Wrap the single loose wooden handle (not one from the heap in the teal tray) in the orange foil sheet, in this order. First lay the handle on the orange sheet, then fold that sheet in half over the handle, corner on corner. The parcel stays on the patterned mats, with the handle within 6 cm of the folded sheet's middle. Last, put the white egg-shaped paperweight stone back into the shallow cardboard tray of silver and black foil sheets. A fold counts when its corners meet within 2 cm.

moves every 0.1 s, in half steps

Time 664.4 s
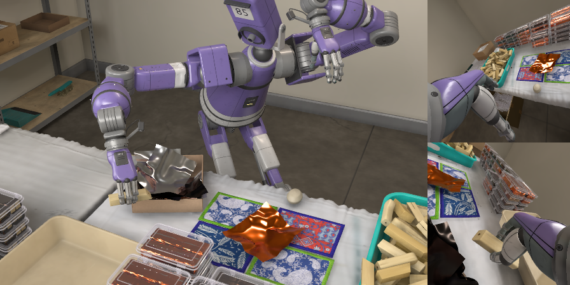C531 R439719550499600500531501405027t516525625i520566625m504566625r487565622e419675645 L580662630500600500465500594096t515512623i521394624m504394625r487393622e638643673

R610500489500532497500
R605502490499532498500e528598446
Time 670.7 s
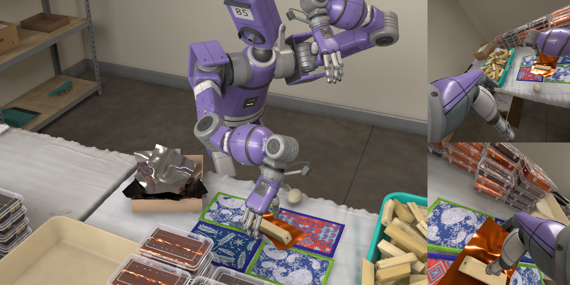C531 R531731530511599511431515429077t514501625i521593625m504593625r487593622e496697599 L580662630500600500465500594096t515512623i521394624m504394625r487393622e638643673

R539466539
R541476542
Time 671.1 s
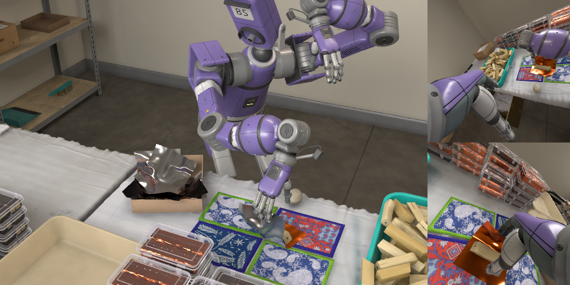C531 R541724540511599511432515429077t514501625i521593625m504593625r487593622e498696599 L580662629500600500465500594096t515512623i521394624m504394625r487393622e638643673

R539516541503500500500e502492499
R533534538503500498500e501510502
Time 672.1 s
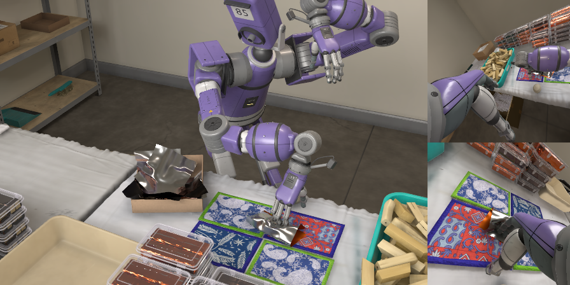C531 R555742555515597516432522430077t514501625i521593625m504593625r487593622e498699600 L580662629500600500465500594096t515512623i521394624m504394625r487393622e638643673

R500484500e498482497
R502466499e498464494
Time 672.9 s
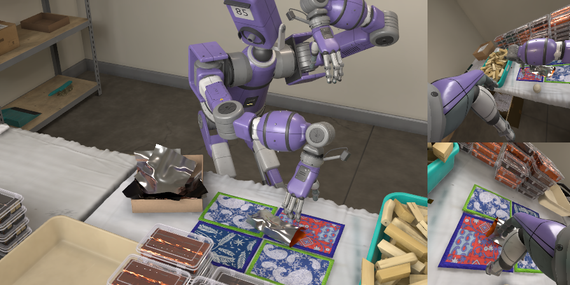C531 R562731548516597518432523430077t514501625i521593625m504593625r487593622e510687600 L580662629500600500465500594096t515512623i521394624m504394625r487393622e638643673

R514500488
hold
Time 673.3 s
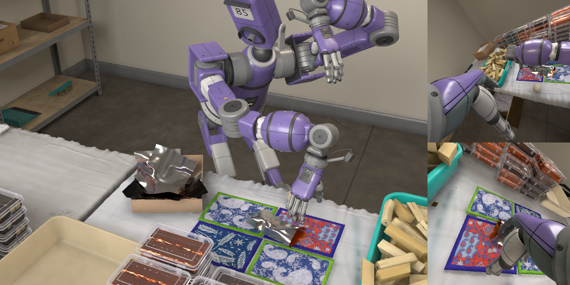C531 R564731547516597517432524430077t514501625i521593625m504593625r487593622e513686601 L580662629500600500465500594096t515512623i521394624m504394625r487393622e638643673

R500500500
R498500501500498500500
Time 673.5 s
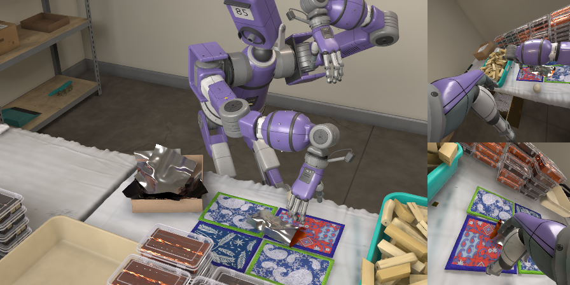C531 R564731547516597517433524430077t514501625i521593625m504593625r487593622e513686601 L580662630500600500465500594096t515512623i521394624m504394625r487393622e638643673

R499500506499490498500
R500500510497480500500
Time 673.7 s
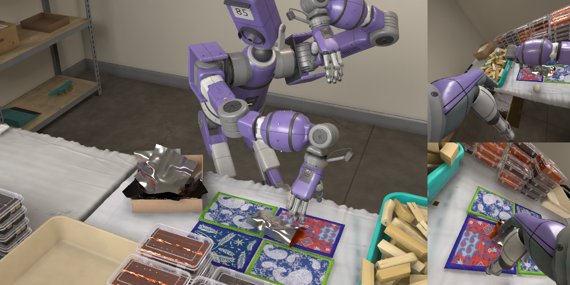C531 R564731547516597518435524428077t514501625i521593625m504593625r487593622e511686601 L580662629500600500465500594096t515512623i521394624m504394625r487393622e638643673

R498498514497472500500
R497496517496468498500
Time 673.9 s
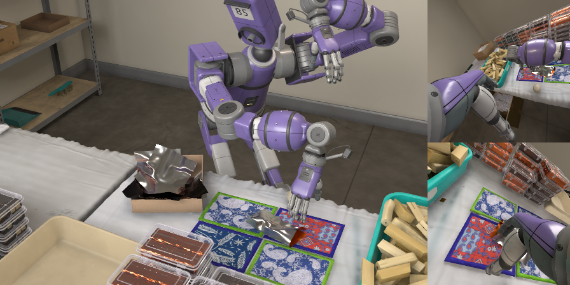C531 R564731548515597518440523423077t514501625i521593625m504593625r487593622e507687600 L580662629500600500465500594096t515512623i521394624m504394625r487393622e638643673

R497496519494466499500
R498498521494464499500
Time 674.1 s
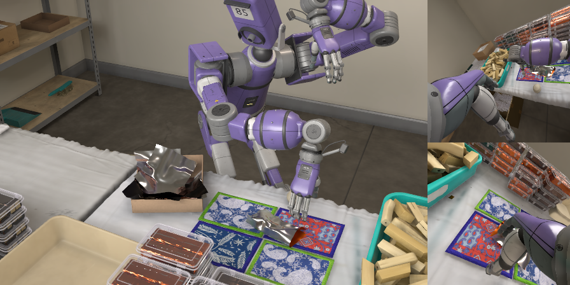C531 R564730551513598517453521414077t514501625i521593625m504593625r487593622e503688599 L580662629500600500465500594096t515512623i521394624m504394625r487393622e638643673

R498498521496462498500e457500494
R497496519496464498500
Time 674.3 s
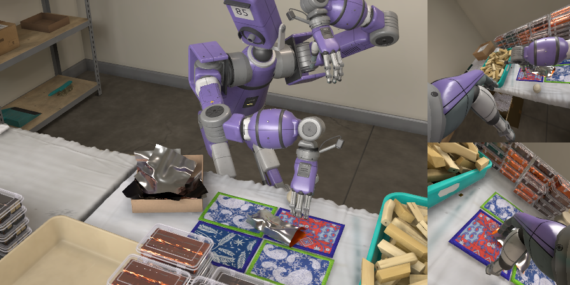C531 R563730553511598517463520409077t514501625i521593625m504593625r487593622e498689598 L580662630500600500465500594096t515512623i521394624m504394625r487393622e638643673

R497496519496464498500
R498498521497464500500
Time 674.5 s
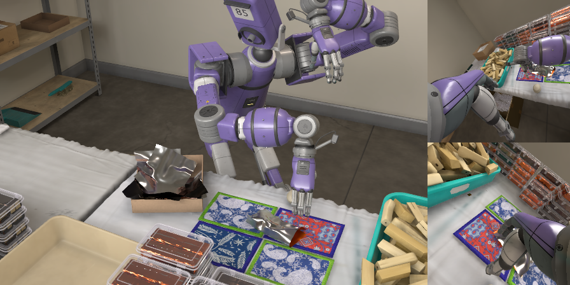C531 R563730555509598517479518404077t514501625i521593625m504593625r487593622e493689598 L580662630500600500465500594096t515512623i521394624m504394625r487393622e638643673

R498498521497464500500
R498498521494464499500
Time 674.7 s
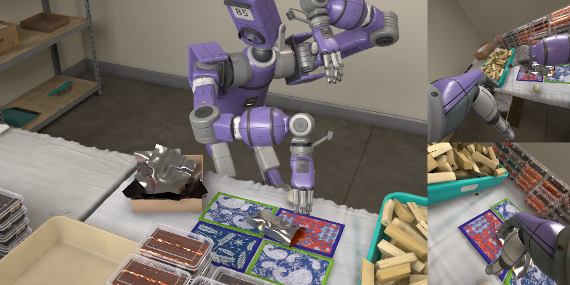C531 R563729558507598516493517402077t514501625i521593625m504593625r487593622e490689598 L580662629500600500465500594096t515512623i521394624m504394625r487393622e638643673

R497496519494464499500
R497496519496464498500
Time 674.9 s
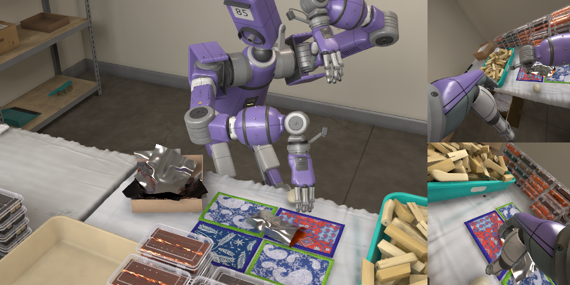C531 R562729560505599515506514401077t514501625i521593625m504593625r487593622e486690598 L580662630500600500465500594096t515512623i521394624m504394625r487393622e638643673

R498498521496464498500
R497498519496464498500e471500503
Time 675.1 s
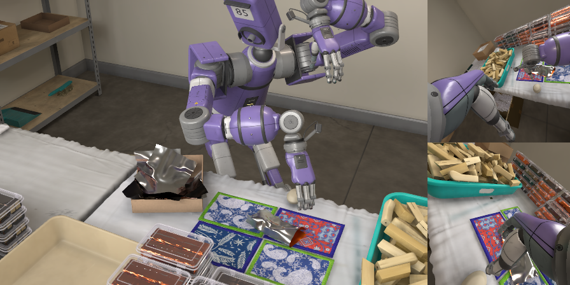C531 R562729562503599513520512403077t514501625i521593625m504593625r487593622e482691599 L580662629500600500465500594096t515512623i521394624m504394625r487393622e638643673

R498496518496466498500e471496503
R498496521496464498500
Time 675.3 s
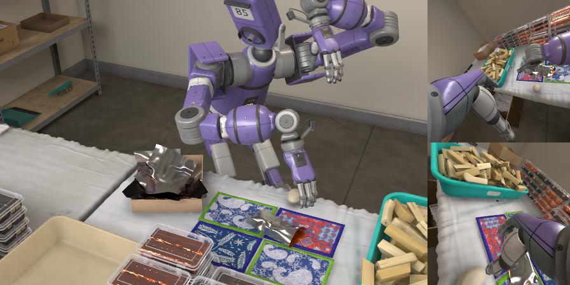C531 R562729564503599513530511405077t514501625i521593625m504593625r487593622e479690599 L580662629500600500465500594096t515512623i521394624m504394625r487393622e638643673

R498498521497464500500
R497498519496464498500
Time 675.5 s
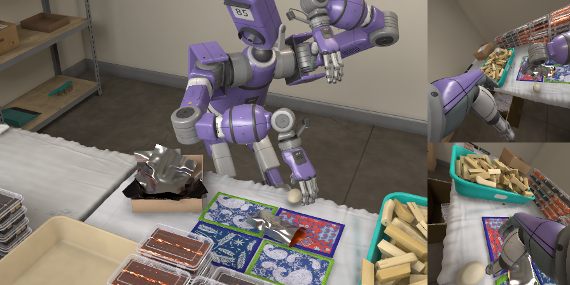C531 R561728567501599511546509412077t514501625i521593625m504593625r487593622e476691599 L580662629500600500465500594096t515512623i521394624m504394625r487393622e638643673

R497496519494464499500
R497498519494464499500
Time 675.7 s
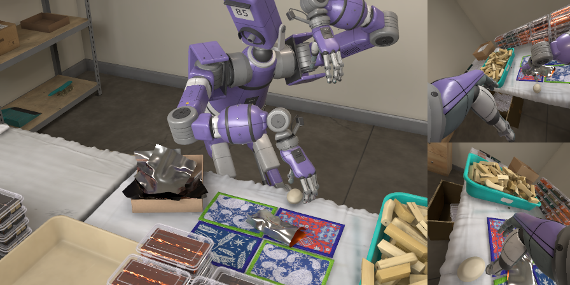C531 R561728569500600509558507419077t514501625i521593625m504593625r487593622e473691600 L580662629500600500465500594096t515512623i521394624m504394625r487393622e638643673

R498498521496466498500
R497498519496466498500
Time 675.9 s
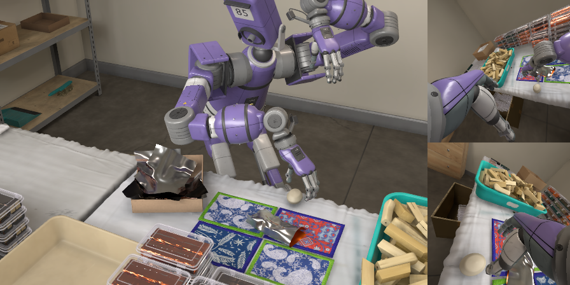C531 R560728571500600507568505427077t514501625i521593625m504593625r487593622e471692601 L580662629500600500465500594096t515512623i521394624m504394625r487393622e638643673

R498496521497464500500
R497498519497464500500e482496505
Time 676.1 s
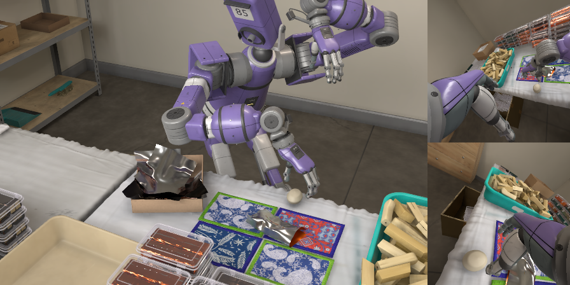C531 R560727573499600505577504437077t514501625i521593625m504593625r487593622e469692601 L580662630500600500465500594096t515512623i521394624m504394625r487393622e638643673

R496498522494464499500
R496500522494466499500
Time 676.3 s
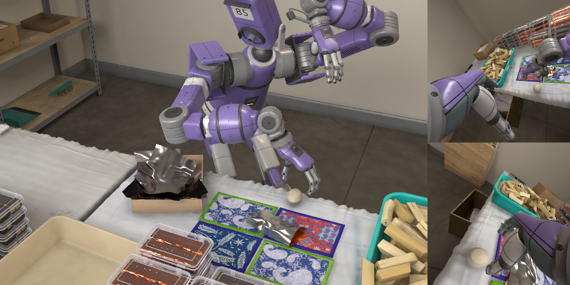C531 R560727575499600503586502448077t514501625i521593625m504593625r487593622e467692602 L580662629500600500465500594096t515512623i521394624m504394625r487393622e638643673

R496510522497470500500
R497518524499474498500
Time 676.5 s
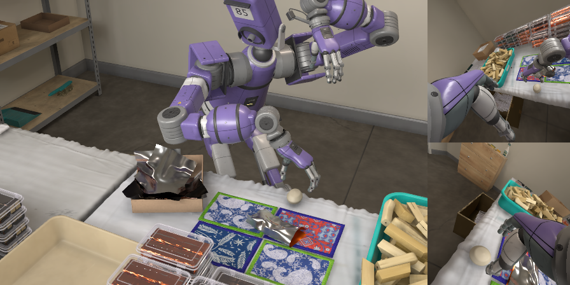C531 R559728578499600501591501459077t514501625i521593625m504593625r487593622e466693603 L580662630500600500465500594096t515512623i521394624m504394625r487393622e638643673

R496524522499480498500
R495524521497484500500
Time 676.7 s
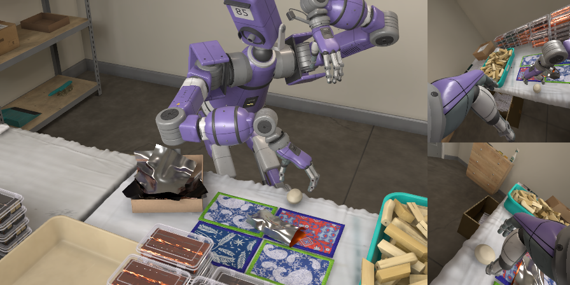C531 R559730580500600501594501465077t514501625i521593625m504593625r487593622e464694603 L580662629500600500465500594096t515512623i521394624m504394625r487393622e638643673

R498514514
R499504506500498500500
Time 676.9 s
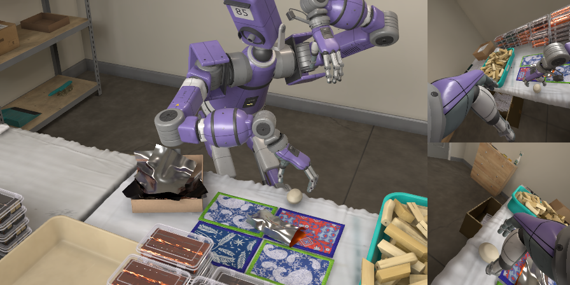C531 R559732582500600500595500470077t514501625i521593625m504593625r487593622e463695604 L580662629500600500465500594096t515512623i521394624m504394625r487393622e638643673

hold
hold
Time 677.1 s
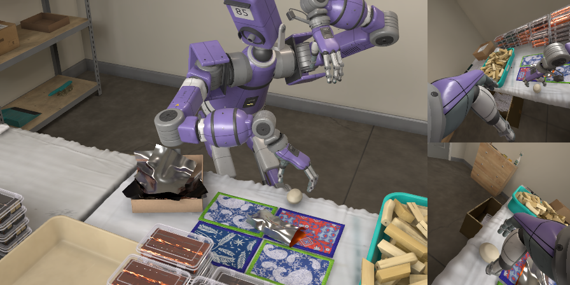C531 R559732582500600500595500470077t514501625i521593625m504593625r487593622e463695604 L580662630500600500465500594096t515512623i521394624m504394625r487393622e638643673

R500520500
R500540503
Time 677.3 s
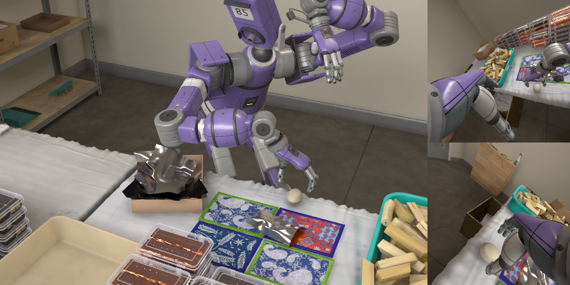C531 R559734582500600500595500470077t514501625i521593625m504593625r487593622e463696604 L580662630500600500465500594096t515512623i521394624m504394625r487393622e638643673

R500548503
R498544501
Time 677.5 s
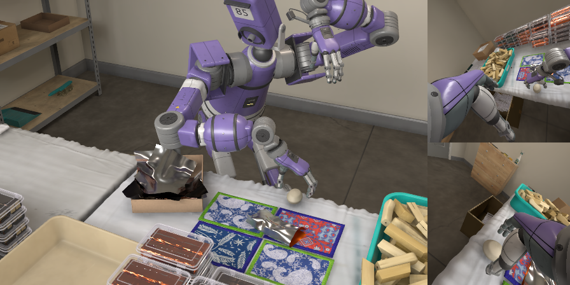C531 R558739582500600500595500470077t514501625i521593625m504593625r487593622e463698605 L580662629500600500465500594096t515512623i521394624m504394625r487393622e638643673

R500538500500498500500
R500528500e497506502
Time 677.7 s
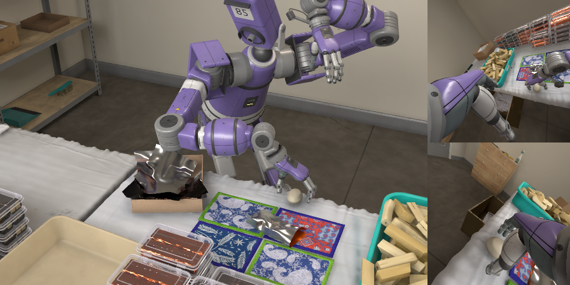C531 R558743582500600500595500470077t514501625i521593625m504593625r487593622e463700605 L580662630500600500465500594096t515512623i521394624m504394625r487393622e638643673

R501514502500500500500
hold
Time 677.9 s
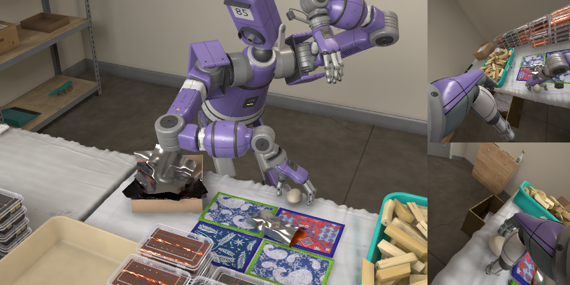C531 R558745582500600500595500470077t514501625i521593625m504593625r487593622e463700605 L580662629500600500465500594096t515512623i521394624m504394625r487393622e638643673

hold
R500500500t501505500i500494500m500494500r500495500
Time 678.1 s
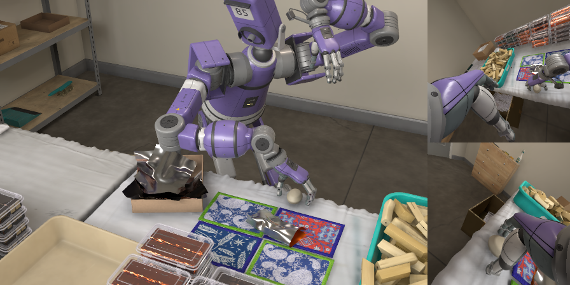C531 R558745582500600500595500470076t514501625i521592625m504593625r487593622e463700605 L580662630500600500465500594096t515512623i521394624m504394625r487393622e638643673

Rt501510500i500488500m500489500r500489500
Rt500511500i500488500m500488500r500488500
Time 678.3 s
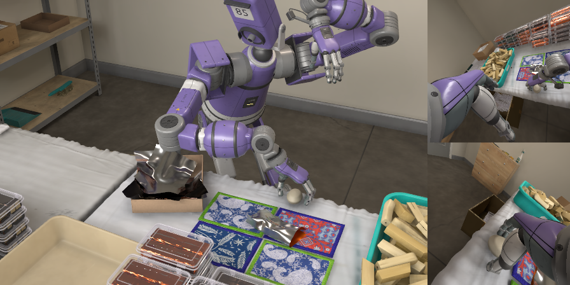C531 R558745582500600500595500470062t515508625i521584625m504585625r487586622e463700605 L580662629500600500465500594096t515512623i521394624m504394625r487393622e638643673

Rt500510500i500488500m500488500r500488500
Rt500510500i500488500m500488500r500488500
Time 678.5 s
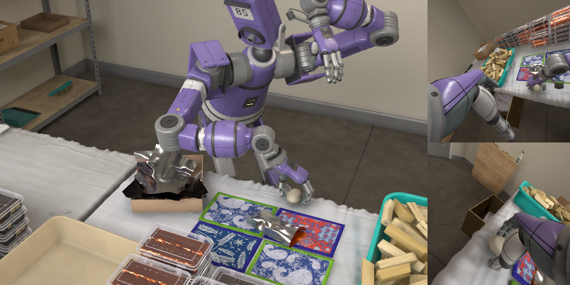C531 R558745582500600500595500470053t515512625i521579625m504580625r487581622e463700605 L580662629500600500465500594096t515512623i521394624m504394625r487393622e638643673

Rt500509500i500488500m500488500r500488500
Rt500509500i500495500m500495500r500495500
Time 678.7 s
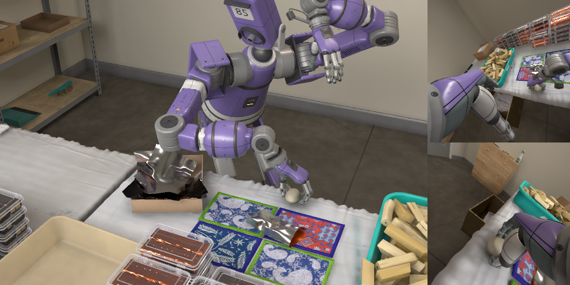C531 R558745582500600500595500470041t515516625i521571626m504572626r487571622e463700605 L580662629500600500465500594096t515512623i521394624m504394625r487393622e638643673

Rt500501500i500500499m500501500r500495500
Rt500507498i500498499m500500499
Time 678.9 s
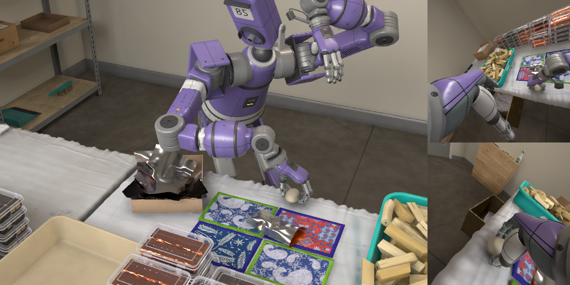C531 R558745582500600500595500470042t515517625i521573625m504574626r487570622e463700605 L580662629500600500465500594096t515512623i521394624m504394625r487393622e638643673

Rt501511498i500494499m500497499
Rt500512498i500493499r500498499
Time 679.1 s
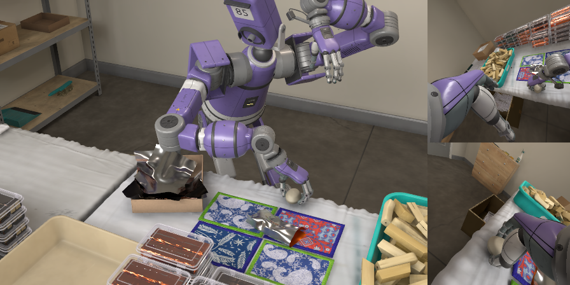C531 R558745582500600500595500470040t516518624i521572625m504573625r487569622e463700605 L580662629500600500465500594096t515512623i521394624m504394625r487393622e638643673

Rt500512498i500491499m501494499r500497499
Rt500513498
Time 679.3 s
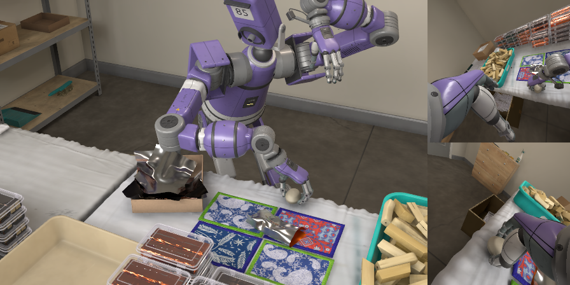C531 R558745582500600500595500470039t516518624i521571625m504573625r487569622e463700605 L580662629500600500465500594096t515512623i521394624m504394625r487393622e638643673

Rr501498500
Rm500495499
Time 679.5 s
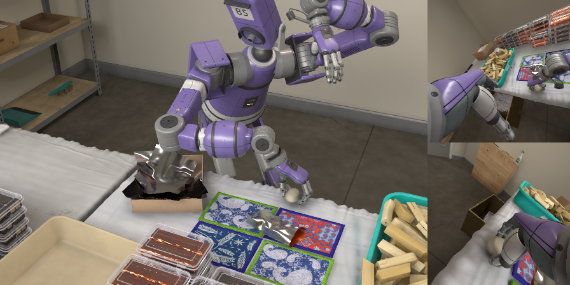C531 R558745582500600500595500470039t516518624i521571626m504572625r487568622e463700605 L580662629500600500465500594096t515512623i521394624m504394625r487393622e638643673

R500484500
R500460500500502500500
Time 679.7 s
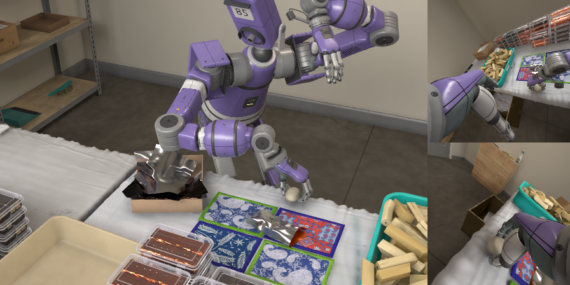C531 R558743582500600500595500470039t516518624i522571626m504572626r488569622e463700605 L580662629500600500465500594096t515512623i521394624m504394625r487393622e638643673

R498434501500504500500
R496410501500506500500t500513498i499492499m500494499r500497499
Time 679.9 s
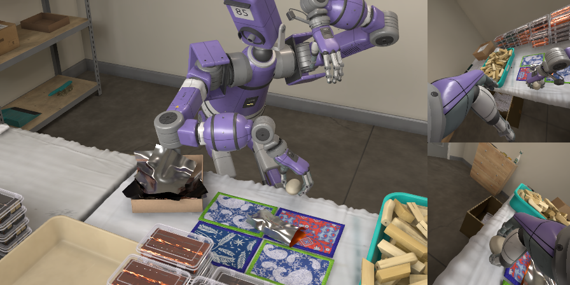C531 R558735583500600500595500468035t516520624i521569625m504571625r488568622e463697604 L580662629500600500465500594096t515512623i521394624m504394625r487393622e638643673

R481406501500506500500
R460412499500510500500e470454506
